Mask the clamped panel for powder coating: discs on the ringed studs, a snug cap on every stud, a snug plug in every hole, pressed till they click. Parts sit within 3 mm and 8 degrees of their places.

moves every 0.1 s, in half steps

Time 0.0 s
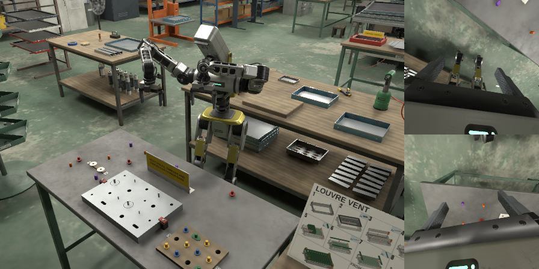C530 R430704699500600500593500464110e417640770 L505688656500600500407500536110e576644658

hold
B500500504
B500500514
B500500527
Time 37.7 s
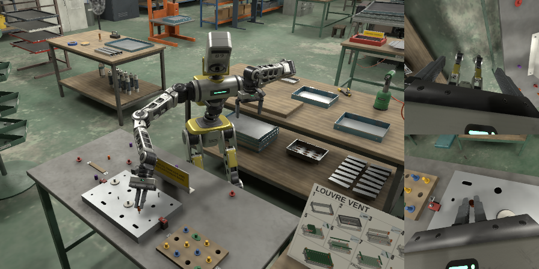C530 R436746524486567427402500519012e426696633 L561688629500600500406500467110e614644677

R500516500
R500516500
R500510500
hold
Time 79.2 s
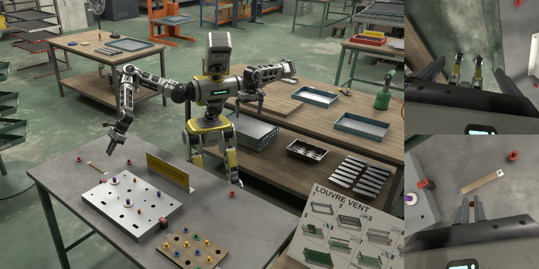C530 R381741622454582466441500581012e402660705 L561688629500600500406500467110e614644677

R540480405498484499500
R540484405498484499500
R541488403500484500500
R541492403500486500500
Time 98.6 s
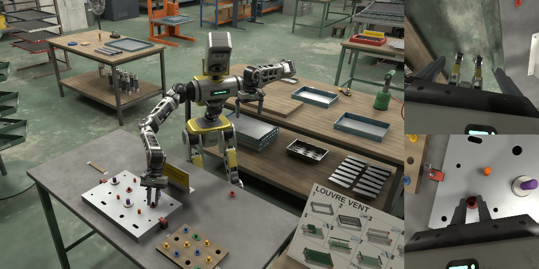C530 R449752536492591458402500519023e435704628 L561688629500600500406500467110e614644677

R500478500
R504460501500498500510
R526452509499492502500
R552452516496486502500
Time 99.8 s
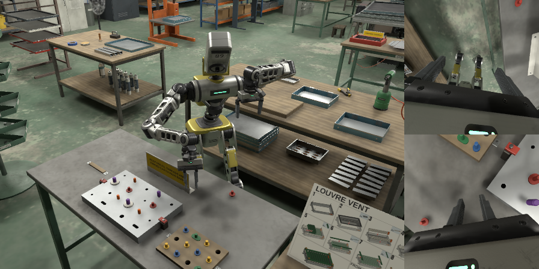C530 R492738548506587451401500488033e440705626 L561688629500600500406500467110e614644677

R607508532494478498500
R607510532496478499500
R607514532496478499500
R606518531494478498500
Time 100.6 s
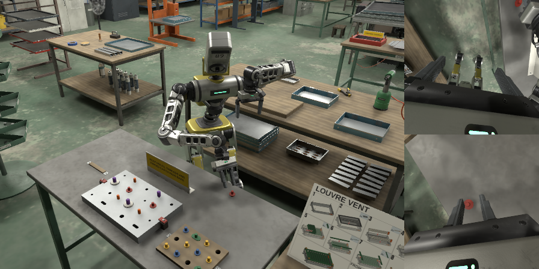C530 R537748562525582449411500455033e460713623 L561688629500600500406500467110e614644677

R522552505498492499500
R506548502
R500528500
hold
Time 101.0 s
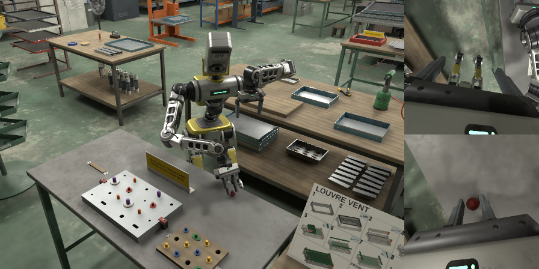C530 R540757563527582450412500452033e461717624 L561688629500600500406500467110e614644677

hold
R500500500500500500466
hold
hold
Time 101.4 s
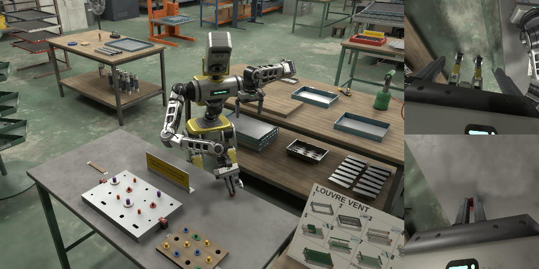C530 R540757563527582450412500452011e461717624 L561688629500600500406500467110e614644677

hold
R500492500
R500454500
R498418499
R499438502
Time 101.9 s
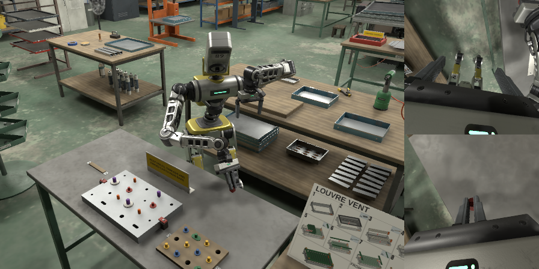C530 R540751563528582449412500452010e461713623 L561688629500600500406500467110e614644677

R499478502
hold
hold
B501500501
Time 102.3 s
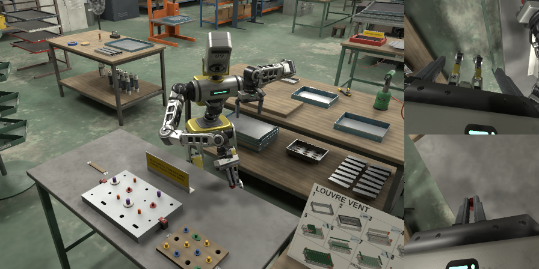C530 R540745563528582450412500452010e461712622 L561688629500600500406500467110e614644677

B505500507
B515500517
B526501530
R505504497 B536501543
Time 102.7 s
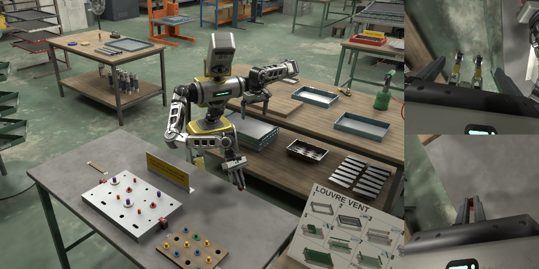C530 R553745558531582451416500446010e468712614 L570688624500600500408500461110e618644676

L504502498 B545502553
B553503561
R503500500 B558504568
B561504573
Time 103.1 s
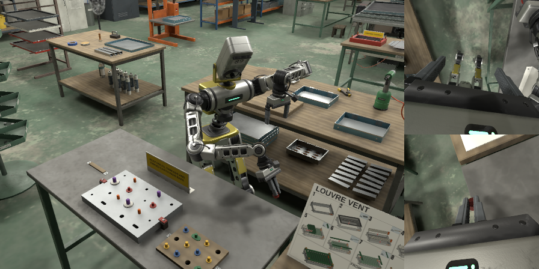C530 R594745546539582458428500431010e498712586 L598688614500600500417500444110e634644674

L502500501 B563504576
B564505576
L502500501 B563505574
R502500501 B559504569
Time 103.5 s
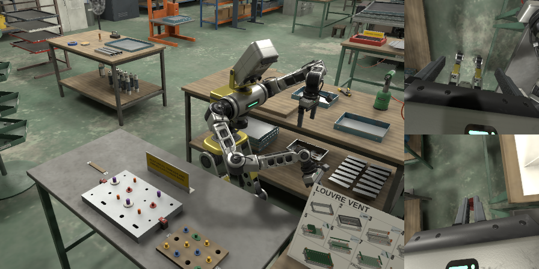C530 R638745542547582467443500418010e541712560 L628688610500600500430500428110e654644677

B553503563
B546502555
R497498500 B538502545
B528501534
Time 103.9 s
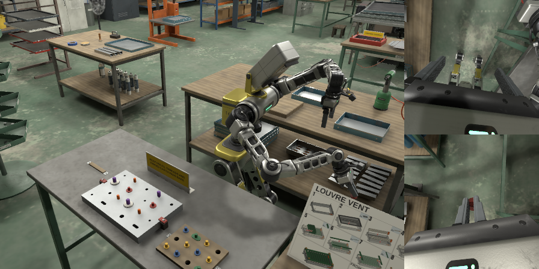C530 R676746546552582476458500409010e577712547 L654688611500600500444500417110e668644681

L497498500 B518500522
R496498499 L496498499 B508500509
B501500492
B499500472
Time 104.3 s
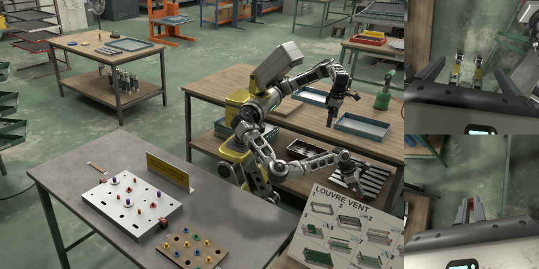C530 R682745546552582476460500409010e584712545 L659688611500600500445500416110e671644682

R497500497 L497500497 B500500456
B500500449
R498500499 B500500453
B500500466
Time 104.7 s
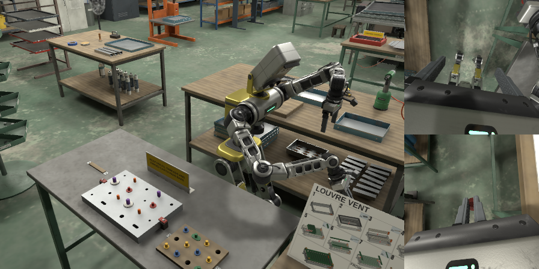C530 R664745531549582470447500415010e568712544 L650688598500600500434500425110e673644667

B501500485
R504502501 L503500503
B500500500
B500500497
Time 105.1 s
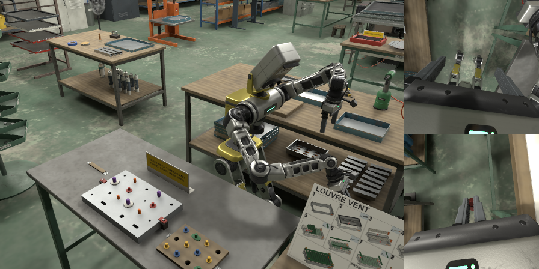C530 R662746529548582469446500416010e565712544 L650688597500600500433500426110e674644665

B500500494
R500500500 B500500492
B500500491
B500500490
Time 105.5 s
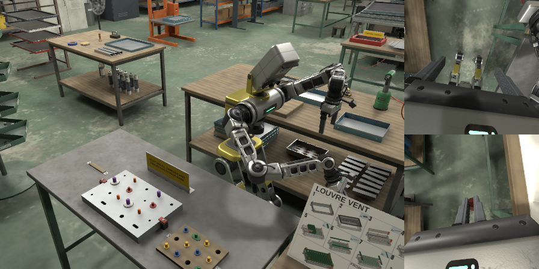C530 R659745527547582467444500417010e563712544 L648688595500600500431500428110e674644662

B500500488
B500500487
B500500486
B500500485
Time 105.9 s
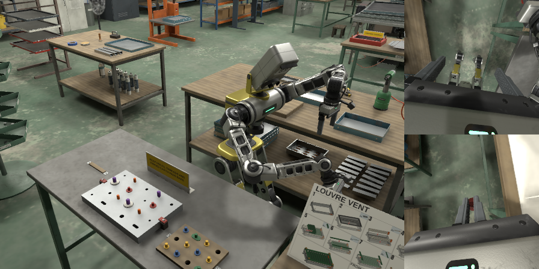C530 R654745523546582466440500420010e558712544 L646688592500600500428500430110e674644658

B500500484
B500500483
B500500483
B500500483
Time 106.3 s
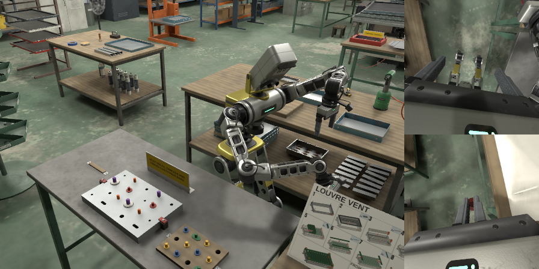C530 R647745519544582463436500423010e552712545 L642688588500600500425500434110e674644653

B500500483
B500500482
B500500483
B500500483
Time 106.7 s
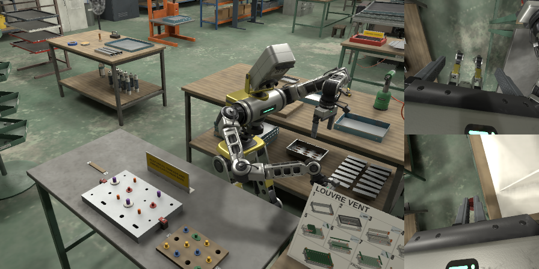C530 R640745516542582461433500426010e546712546 L639688585500600500422500438110e673644647

B500500484
B500500484
B500500485
B500500486
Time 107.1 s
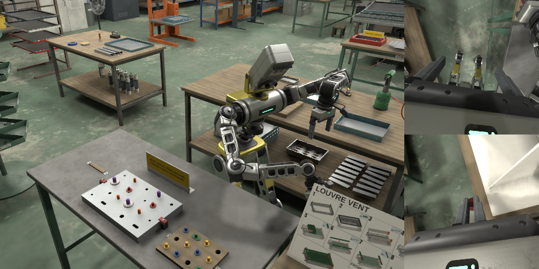C530 R633745513541582459429500429010e541712547 L635688582500600500419500442110e673644642

B500500487
B500500488
B500500490
B500500491
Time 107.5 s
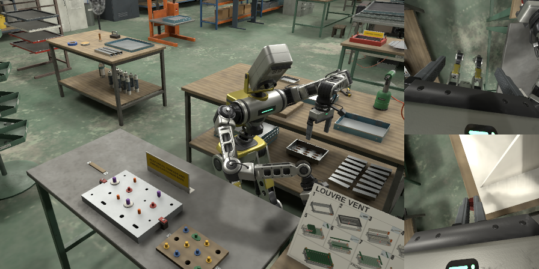C530 R628745510539582458427500432010e537712548 L632688579500600500417500445110e672644639

B500500493
B500500494
B500500496
hold
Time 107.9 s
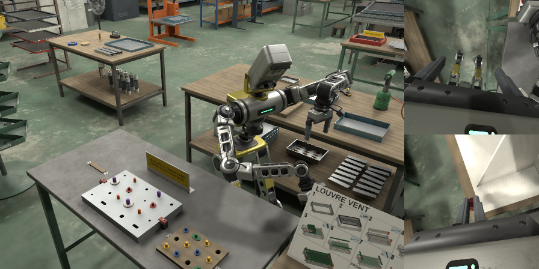C530 R625745509538582457425500433010e535712549 L631688578500600500416500446110e672644637

B500500499
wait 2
B500500498
hold
B500500497
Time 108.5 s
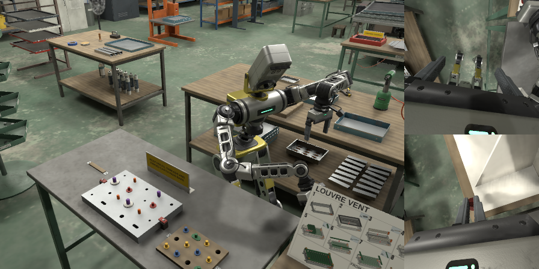C530 R624745509538582457425500434010e534712549 L630688578500600500415500447110e671644636

B500500497
B500500496
B500500495
B500500495
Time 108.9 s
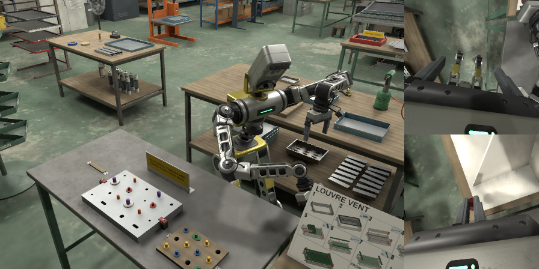C530 R622745508537582456424500435010e533712550 L629688577500600500415500448110e671644635

B500500495
B500500494
B500500493
B500500493
